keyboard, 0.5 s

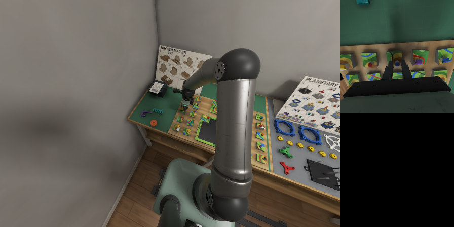R 110 676 485, 0 100 0, 34 0 94, 22. Base. Camera 724, 0 84 55, 100 0 0

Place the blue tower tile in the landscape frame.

> x22
